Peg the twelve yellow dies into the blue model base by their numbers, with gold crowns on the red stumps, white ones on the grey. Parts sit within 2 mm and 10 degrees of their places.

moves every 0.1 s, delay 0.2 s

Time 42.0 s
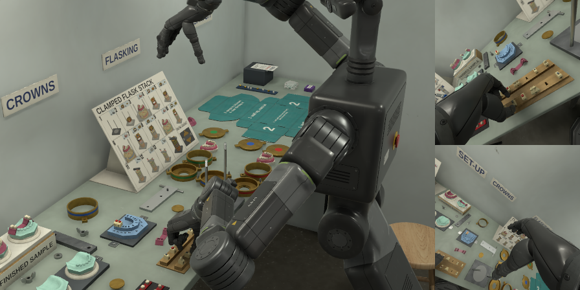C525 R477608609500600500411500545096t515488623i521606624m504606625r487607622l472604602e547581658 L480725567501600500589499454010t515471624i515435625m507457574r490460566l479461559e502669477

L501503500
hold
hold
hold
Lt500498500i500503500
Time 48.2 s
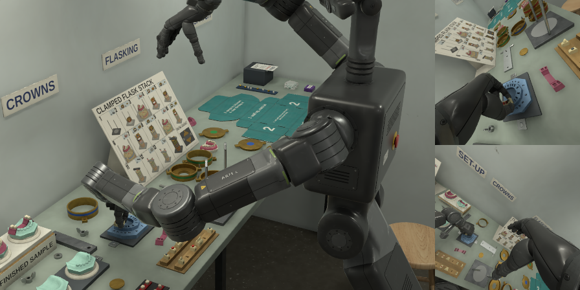C525 R477608609500600500411500545096t515488623i521606624m504606625r487607622l472604602e547581658 L434723597496600504479503402003t515466624i516441625m507455563r490458556l478458551e480665517

hold
hold
hold
L501499500t501495499i501505499
Lt500501500i500501500
Li500499500
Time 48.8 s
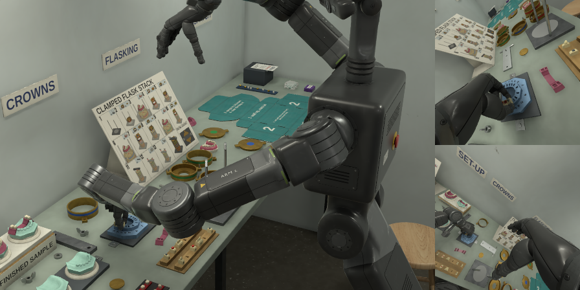C525 R477608609500600500411500545096t515488623i521606624m504606625r487607622l472604602e547581658 L434724597501600503480503402003t515466624i516440625m507455563r490458556l478458551e480665520

Lt500502500i500499500
Lt500502500i500498500
Lt500503500i499497500
Lt500502500
Li499497500m500501503r500501502l500501502
Lt500501500i500498500m500502504r500501504l500501503
Lm499501507r500503505l501502506
Lr500501506l501501503
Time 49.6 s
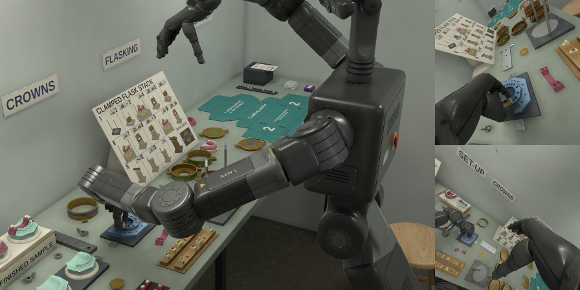C525 R477608609500600500411500545096t515488623i521606624m504606625r487607622l472604602e547581658 L434725597501600503480503402009t515470624i515436626m507455564r490458556l478458551e480665520

Lt500501500l501502503
Lm500500502r500499503l501501503
Lm500500502r500500502
L501495500m500500502r500500502l500500502
L502490500m500500502
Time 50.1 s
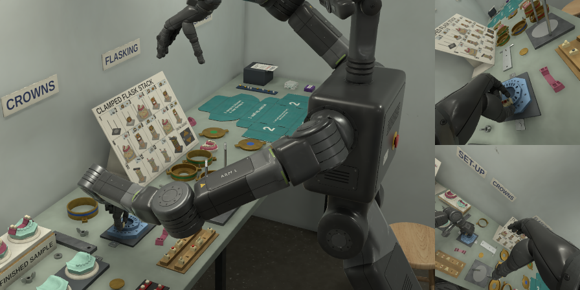C525 R477608609500600500411500545096t515488623i521606624m504606625r487607622l472604602e547581658 L434725597501600503480503402010t515471624i515435626m506457570r490460564l479461557e480665520

L503483499m500500502l500500501
L506478496500499500500m500500502r500500501
L512479489500491500500e502490469
L522486479499479500500
L530494472499469500500
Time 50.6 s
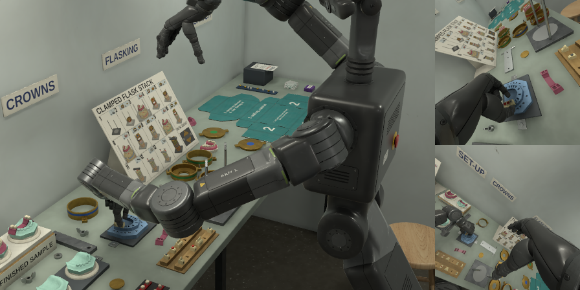C525 R477608609500600500411500545096t515488623i521606624m504606625r487607622l472604602e547581658 L434719596501600503480503402010t515472624i515435626m506457573r490460566l479461559e479664517

L534498471500463500500e523496440
L534500473500460500500e527505451
L533500475500458499500e530516462
L531501475499457499500e532525471
L532501471499455499500e531524476
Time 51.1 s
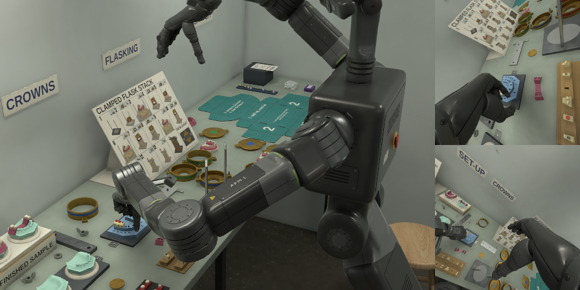C525 R477607609500600501411500545096t515488623i521606624m504606625r487607622l472604602e547581658 L447716583499600501529501404010t515472624i515435626m506457574r490460566l479461560e488661491

L533501468499455500500e527517480
L531503470500463500500
L527505475500476500500
L518507484499489500500
L509507493
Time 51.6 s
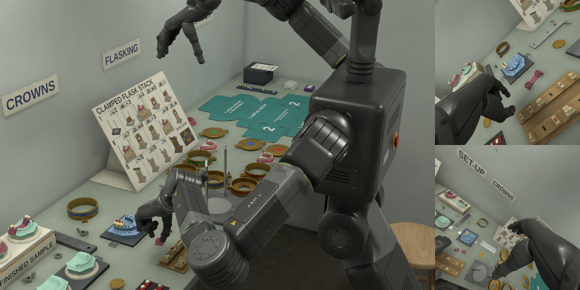C525 R477608609500600500411500545096t515488623i521606624m504606625r487607622l472604602e547581658 L462717569499600501584501446010t515472624i515435626m506457574r490460566l479461560e501670479

L503505499
hold
hold
L501499500
hold
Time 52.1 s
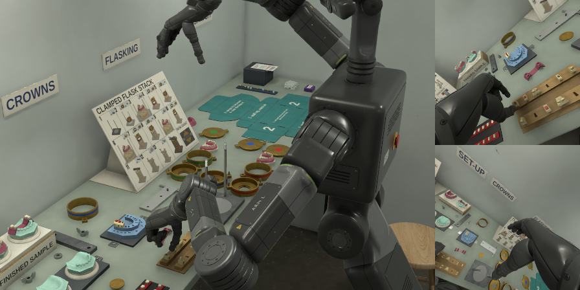C525 R477608609500600500411500545096t515488623i521606624m504606625r487607622l472604602e547581658 L467720565499600500589501454010t515472624i515435626m506457574r490460566l479461560e504670476

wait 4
L501504501
L501509501
L501516501500500499500
L501518501
L501515501
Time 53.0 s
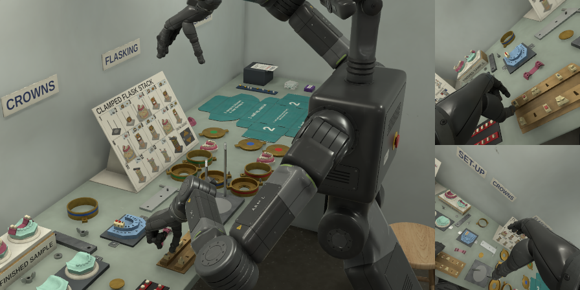C525 R477608609500600500411500545096t515488623i521606624m504606625r487607622l472604602e547581658 L467722565500600500589500454010t515472624i515435626m506457574r490460566l479461560e505671476

L501508501
L501502500
hold
L501499500
hold
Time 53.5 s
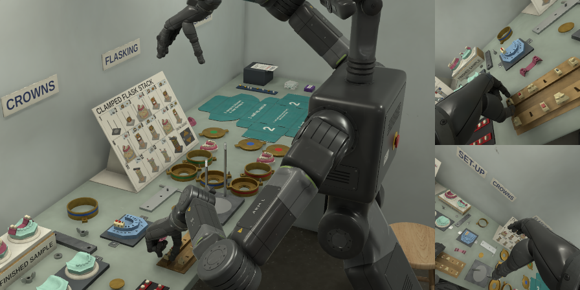C525 R477608609500600500411500545096t515488623i521606624m504606625r487607622l472604602e547581658 L467728565500600500589500454010t515472624i515435626m506457574r490460566l479461560e506673477

hold
Lt500496500i500505500
hold
Lt500496500i500506500
Lt500496500i501506500
Li500501499
Lt500499500i500504499
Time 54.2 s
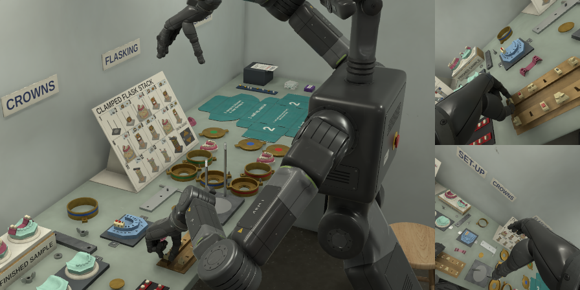C525 R477608609500600500411500545096t515488623i521606624m504606625r487607622l472604602e547581658 L467728565500600500589500454005t515468624i515439626m506457574r490460566l479461560e506673477

Lt501495498i501508497m500500499r500500499l500500499
Lt501491497i502512497m500500497r500500497l500500497
Lt501489496i502512496l501500497
Lt501489497m500500497r500500497
Lt501489497m500500497r500500497l501499497
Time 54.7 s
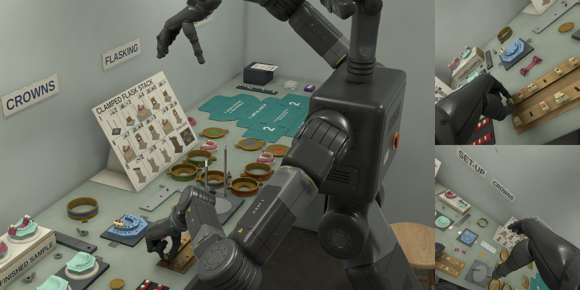C525 R477608609500600500411500545096t515488623i521606624m504606625r487607622l472604602e547581658 L466728565500600500589500454003t515467624i516442625m506457573r490460565l479461559e506673477

Lm500500497
L501497501m500500497r500500497
L501494501m500500497r500500497l500500498
L501487501
L500478502500501500500m500500497r499499497l500500498
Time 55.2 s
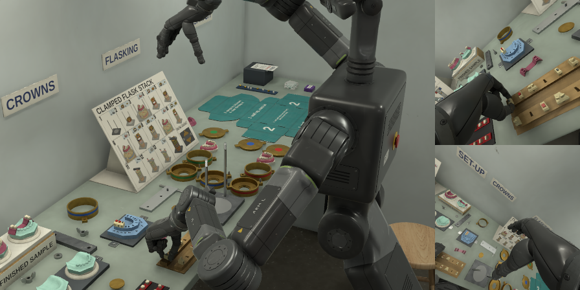C525 R477608609500600500411500545096t515488623i521606624m504606625r487607622l472604602e547581658 L467728565500600500589500454003t515467624i516442625m506456568r491460561l479460554e506673477

L493471509499509501500
L482469520499522501500m500500497l500499499
L471474531498534501500
L465483538498542502500m500499498r500499499l500499499
L463491540498545502500
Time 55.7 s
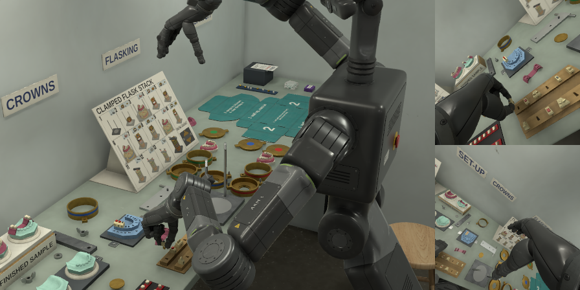C525 R477608609500600501411500545096t515488623i521606624m504606625r487607622l472604602e547581658 L464718568500600499582500443003t515467624i516442625m507456565r490459557l479460552e502669478

L463494539499546503500e469493540
L464495539500544503500e470493547
L464498538501539503500t502488497r500498499l500499500
L471504533501529502500
L481512523501517502500
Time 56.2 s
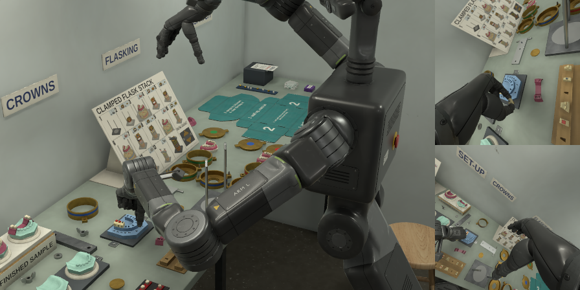C525 R477608609500600501411500545096t515488623i521606624m504606625r487607622l472604602e547581658 L445713587495600498524499403003t515467624i516442625m507455563r490458556l478459551e487666496

L492515511500507502500
L498512502
L501506499
hold
hold
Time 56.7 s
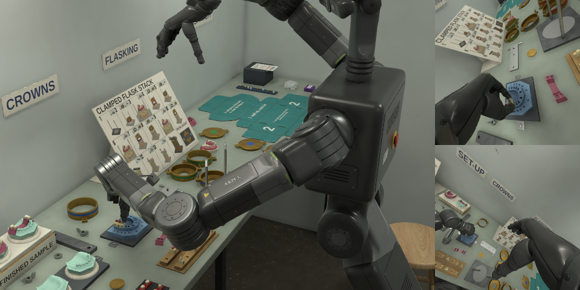C525 R477608609500600500411500545096t515488623i521606624m504606625r487607622l472604602e547581658 L436718597493600500496500400003t515467624i516442625m507455563r490457556l478458551e483668511

hold
hold
hold
hold
hold
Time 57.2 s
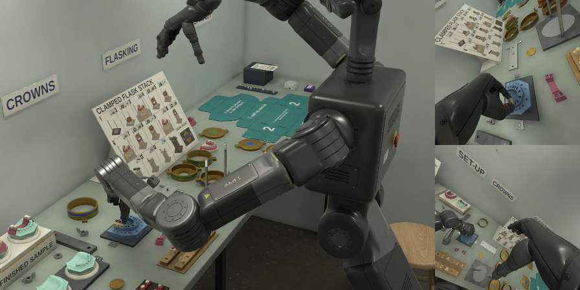C525 R477608609500600500411500545096t515488623i521606624m504606625r487607622l472604602e547581658 L436719597493600500496500400003t515467624i516442625m507455563r490457556l478458551e483668511

hold
L500500501501500500500
L500502501
L500503501
L501503501
L501503501
L501503500500500499500
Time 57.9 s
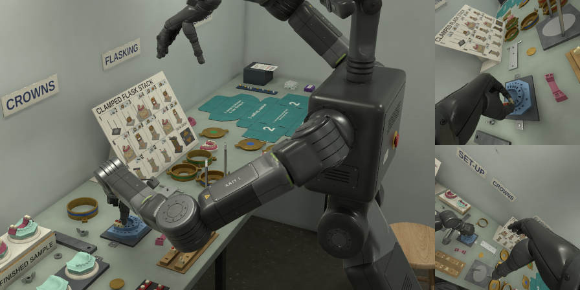C525 R477608609500600500411500545096t515488623i521606624m504606625r487607622l472604602e547581658 L436720597493600501496501400003t515467624i516442625m507455563r490457556l478458551e483669512

L501503500
L501503500500500498500
hold
hold
hold
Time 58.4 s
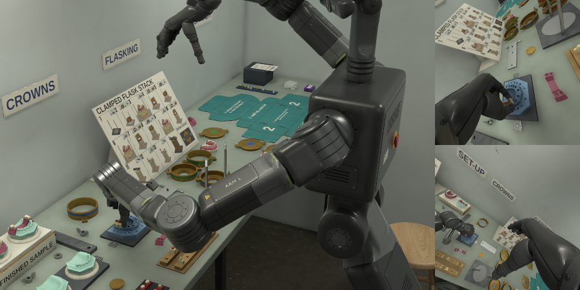C525 R477608609500600500411500545096t515488623i521606624m504606625r487607622l472604602e547581658 L436722597494600501496501400003t515467624i516442625m507455563r490457556l478458551e483670513

hold
hold
L500501501500500498500
L500502501499500496500
L500503501
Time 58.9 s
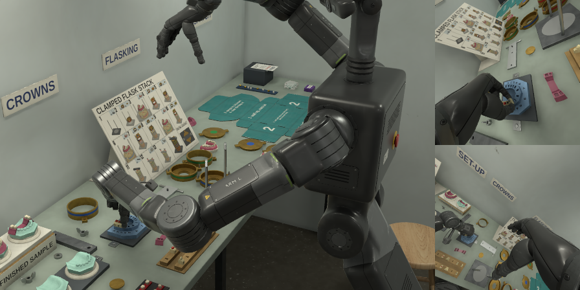C525 R477608609500600500411500545096t515488623i521606624m504606625r487607622l472604602e547581658 L436722597495600501496501400003t515467624i516442625m507455563r490457556l478458551e483670513

L500502501499500498500
L501502500
hold
hold
hold
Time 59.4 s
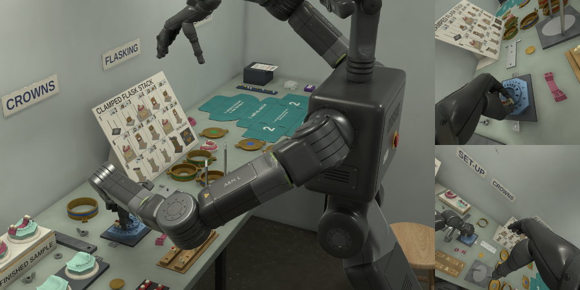C525 R477608609500600500411500545096t515488623i521606624m504606625r487607622l472604602e547581658 L435724597500600500496500400003t516467624i516442625m507455563r490457556l478458551e483670516

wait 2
Lt500491497i501508497
Lt500496499i500503499
Lt500501500i500499500
Li500499500
Lt500502500i500499500
Lt501502500i500498500
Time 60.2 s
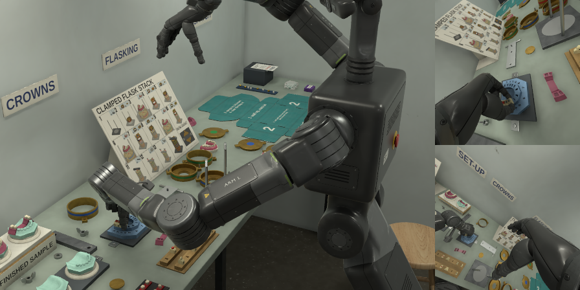C525 R477608609500600500411500545096t515488623i521606624m504606625r487607622l472604602e547581658 L435724597500600500496500400004t515467624i516441626m507455563r490457556l478458551e483670515

Lt500505500i499495500m500500501r500501501l500500501
Lt500504500m500501505r500502504l501502503
Lt499502500m500501504r500501503l501503504
Lm500501507r500502506l500501504
Lt500499500m500500505r500501504l500501502
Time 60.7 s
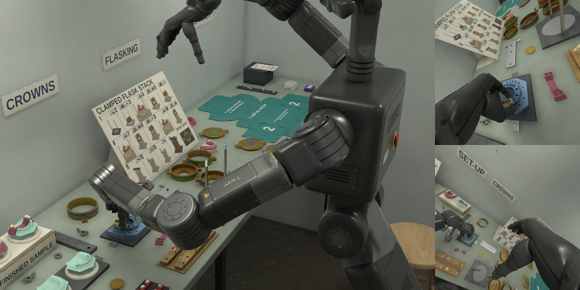C525 R477608609500600500411500545096t515488623i521606624m504606625r487607622l472604602e547581658 L435724597500600500496500400012t515473624i515435626m507456565r490458558l478459553e483670515

Lr500500504l500500502
Lm499499503r500500503
Ll500500502
L501498500m500500502r500500502
L501493500m500500502r500500502l500500502
L501488500
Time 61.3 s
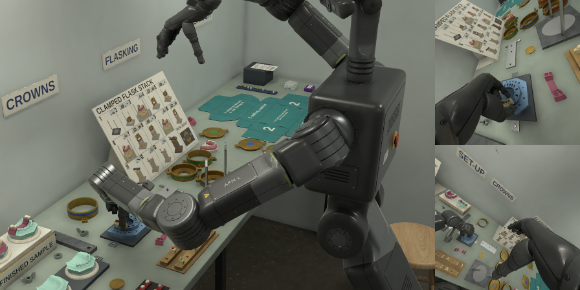C525 R477608609500600500411500545096t515488623i521606624m504606625r487607622l472604602e547581658 L435724597500600500496500400011t515472624i515435626m506456572r490459565l478460557e483670515

L504481501500499500500r500501501l501500501
L509478501500498500500
L523482502500490500500
L537490503500481500500l500501501
L547497504500472500500e515512470
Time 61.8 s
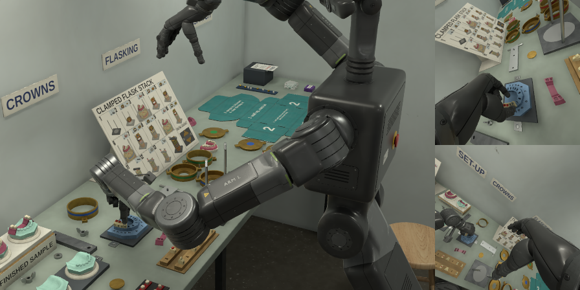C525 R477608609500600500411500545096t515488623i521606624m504606625r487607622l472604602e547581658 L437717597500600500499500400011t515472624i515435626m506456574r490460566l479460559e482668513

L549499505500466500500e522526480
L551500506500461499500e529541494
L554500506500455499500e532546507
L556501506500453500500
L556502506500456501500
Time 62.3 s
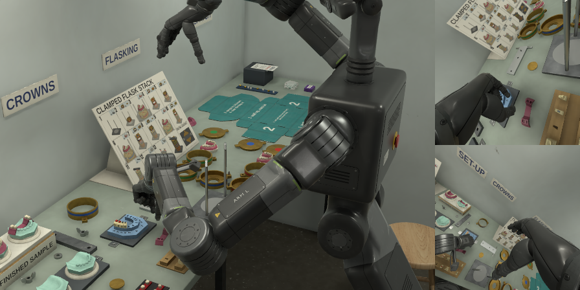C525 R477607609500600500411500545096t515488623i521606624m504606625r487607622l472604602e547581658 L460716598500600500549500413011t515472624i515435626m506456574r490460566l478461560e491677503

L551503505500464501500
L541505504500477500500
L527507503499490500500
L514507501
L505505501
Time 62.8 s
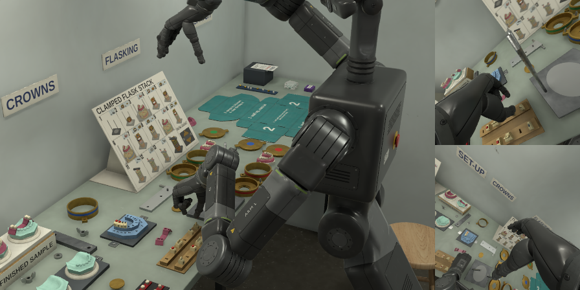C525 R477608609500600500411500545096t515488623i521606624m504606625r487607622l472604602e546581658 L483718600499600501589501454011t515472624i515435626m506456574r490460566l478461560e504694513

hold
hold
hold
hold
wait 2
L502504500
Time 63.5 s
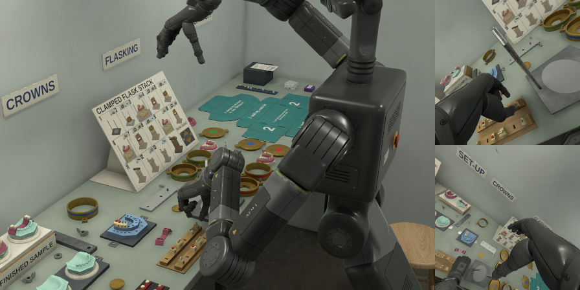C525 R477608609500600500411500545096t515488623i521606624m504606625r487607622l472604602e546581658 L485720601499600500589500455011t515472624i515435626m506456574r490460566l478461560e506696514

L502510500
L502517500500500499500
L501518500
L501515500
L501509500
hold
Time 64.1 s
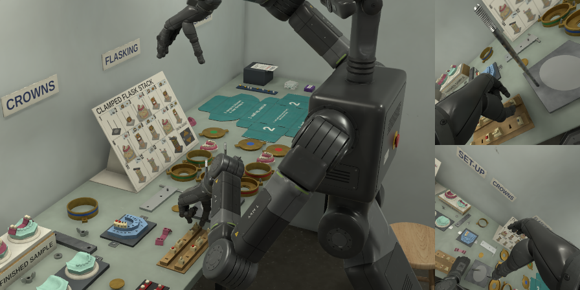C525 R477608609500600500411500545096t515488623i521606624m504606625r487607622l472604602e546581658 L485726601500600500589500454011t515472624i515435626m506456574r490460566l478461560e508697513

hold
hold
Lt500497500i501504500
Lt500495500i501506500
Li501506500
Lt500495500i501506500
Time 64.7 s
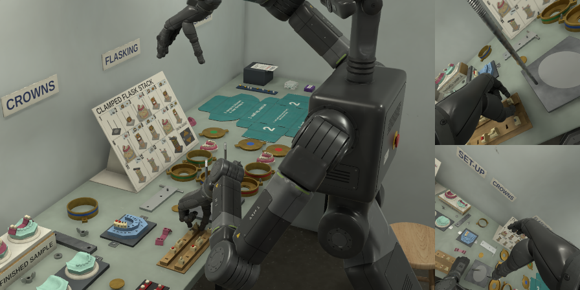C525 R477608609500600500411500545096t515488623i521606624m504606625r487607622l472604602e546581658 L485728600500600500589500455010t515471624i515435626m506456574r490460566l478461560e508698512

Lt500496500i500501499
Lt500498500i500504499
Lt501494498i501508497m500500499r500500498l500499499
Lt501490496i502513496m500500497r500500497l501500497
Lt501489496i502513496l501499497
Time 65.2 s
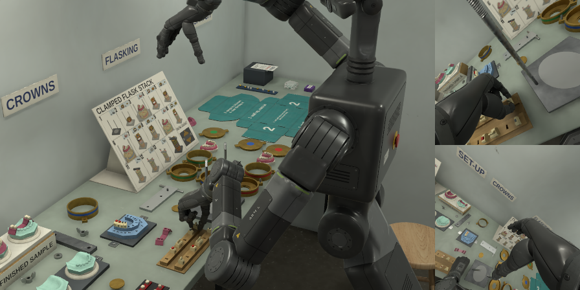C525 R477608609500600500411500545096t515488623i521606624m504606625r487607622l472604602e546581658 L485728600500600500589500455004t515467625i516439626m506456574r490460566l478461560e508698512

Lm500500497r500500497
Lt501489497m500500497r500500497l501500497
Lm500500497r500500497l500500498
L501499501m500500497r500500497l500500498
L501496501m500500497r500500497l500500498
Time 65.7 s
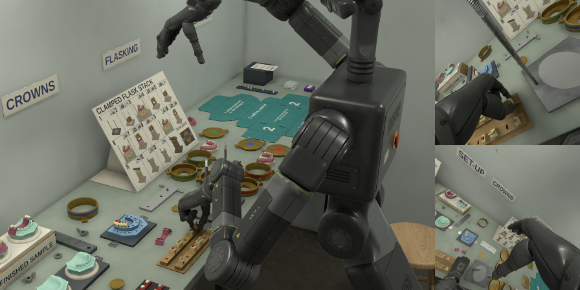C525 R477608609500600500411500545096t515488623i521606624m504606625r487607622l472604602e546581658 L485728600500600500589500455002t515466624i516442626m506456570r490460562l479460556e508698512

L501492500
L500483500m500500497r500499497l500499498
L496475500500502500500e487492502
L483469499500510501500
L468470498498519501500m500499497r499499499l500499499
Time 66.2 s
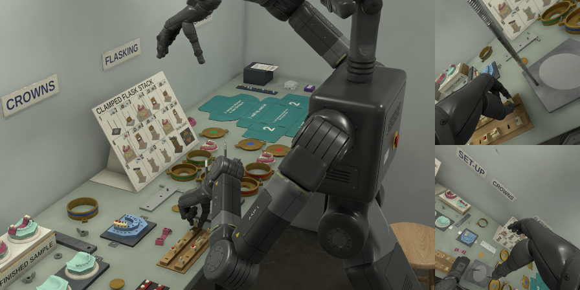C525 R477608609500600500411500545096t515488623i521606624m504606625r487607622l472604602e546581658 L485726600500600500589500455003t515467624i516442626m506456566r491460558l479460553e508697512

L452477496498529501500
L442486496498535502500
L437492494498538502500r500498499l500499499
L437494495499537503500
L440496495500533503500
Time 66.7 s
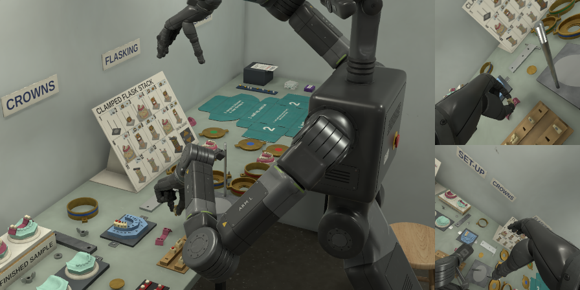C525 R477608609500600500411500545096t515488623i521606624m504606625r487607622l472604602e546581658 L468714599498600497568499427003t515467624i516442626m506455563r490459557l478459552e495685507

L447501496501526503500
L463509497501516502500
L480516498500508501500
L493515499
L499509500
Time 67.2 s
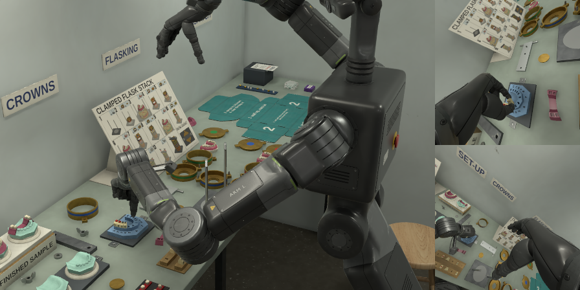C525 R477608609500600500411500545096t515488623i521606624m504606625r487607622l472604602e547581658 L440714597494600499525500403003t515467624i516442626m506455563r490457556l478458551e487673508

hold
hold
hold
hold
hold
hold
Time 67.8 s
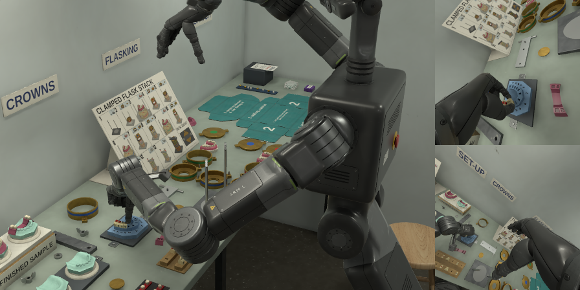C525 R477608609500600500411500545096t515488623i521606624m504606625r487607622l472604602e547581658 L438719597493600498523500403003t515467624i516442626m506455563r490457556l478458551e487674509

L502500500501499500500
L501502500502498501500
L501504500
L501504500
L501504501
L501504501
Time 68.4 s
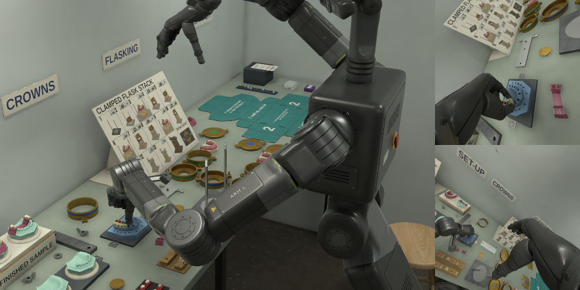C525 R477608609500600500411500545096t515488623i521606624m504606625r487607622l472604602e547581658 L438720597493600500525502403003t515467624i516442626m506455563r490457556l478458551e488675508

L501504501501500499500
L501503500501500498500
hold
hold
hold
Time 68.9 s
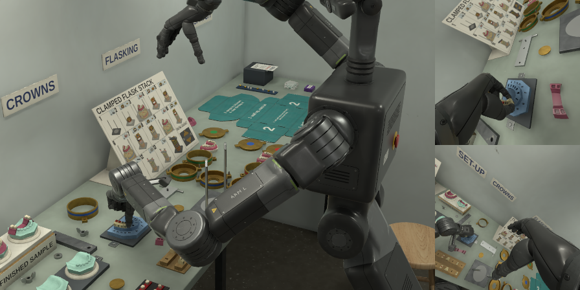C525 R477608609500600500411500545096t515488623i521606624m504606625r487607622l472604602e547581658 L438722597494600501525503403003t515467624i516442626m506455562r490457556l478458551e488676509

hold
hold
L501501500500500498500
L500502500501500496500
L500503500501500496500
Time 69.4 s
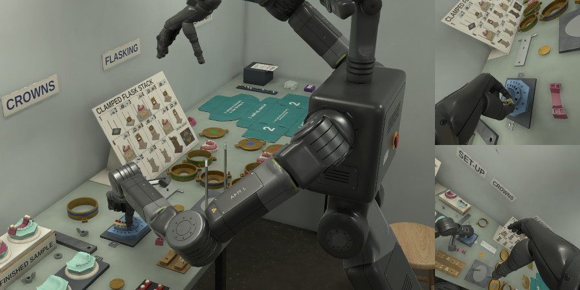C525 R477608609500600500411500545096t515488623i521606624m504606625r487607622l472604602e547581658 L438723597495600501525502403003t515467624i516442626m506455562r490457556l478458551e488676509

L500502500
hold
hold
hold
hold
Lt501491497i501508497
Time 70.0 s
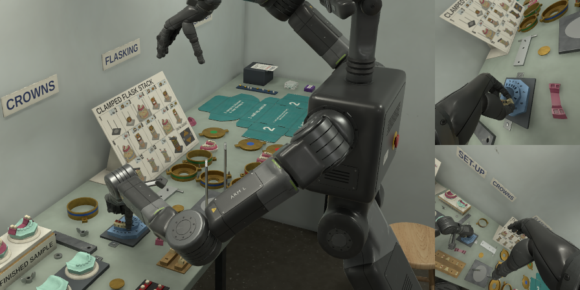C525 R477608609500600500411500545096t515488623i521606624m504606625r487607622l472604602e547581658 L438724597499600502525502403003t515467624i516442626m506455562r490457556l478458551e488677510

Lt500497499i500503499
Lt500501500i500499500
Lt500501500i500499500
Lt500502500i500498500
Lt500502500i500498500
Lt500505500i499494500m500500502r500501501l500501501
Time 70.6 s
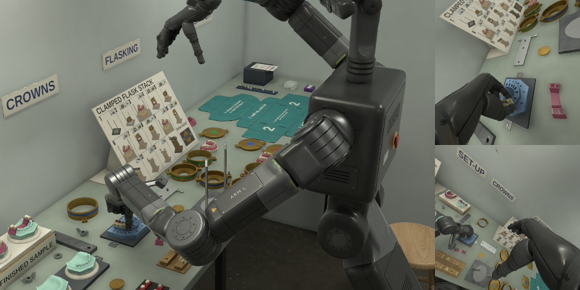C525 R477608609500600500411500545096t515488623i521606624m504606625r487607622l472604602e547581658 L438724597499600502525502403006t515468624i516440626m506455562r490457556l478458551e488677510

L501499501t500503500i499495500m500503504r500501502l500500503
Lm500501504r500502506l500501504
Li500499500m500501507r500501504l501502506
Lm500500505r500502504
Lm500500503r500502503l500501502
Lm500500502r500501503l500500502
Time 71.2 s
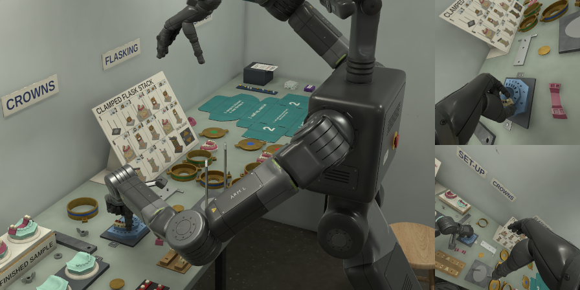C525 R477608609500600500411500545096t515488623i521606624m504606625r487607622l472604602e547581658 L437724597499600502525502403012t515472624i515434626m506456567r490459561l478459555e488677510

Lm500500502
L501498500r500500502
L501493500m500500502r500500502
L502488500m500500502l501501501
L504481500r500499501
L509478498500499500500
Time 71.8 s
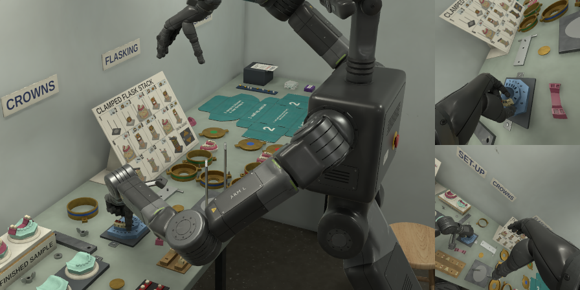C525 R477608609500600500411500545096t515488623i521606624m504606625r487607622l472604602e547581658 L437724597499600502525502403012t515472624i515434626m507457572r490461565l478460559e488677510

L522481494500493499500
L538488489500486499500
L552497485499476499500
L560500483499468499500
L564501483499462499500
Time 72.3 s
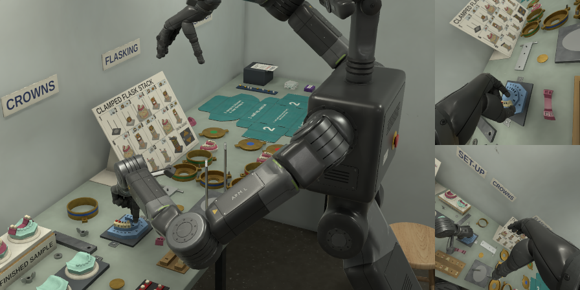C525 R477608609500600500411500545096t515488623i521606624m504606625r487607622l472604602e547581658 L445716595499600502533502406012t515472624i515434626m507457574r490460566l479461560e489675503

L563500483499461499500
L559501484499465499500
L554503485500471499500
L544505488500481499500
L532507491499490499500
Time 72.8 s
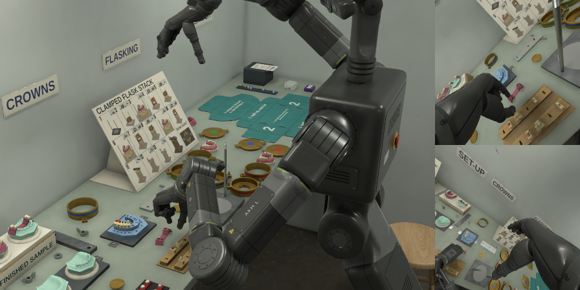C525 R477608609500600500411500545096t515488623i521606624m504606625r487607622l472604602e547581658 L474717585500600500579500439012t515472624i515434626m507457574r490460566l479461560e502684493

L518507496
L508507499
hold
hold
hold
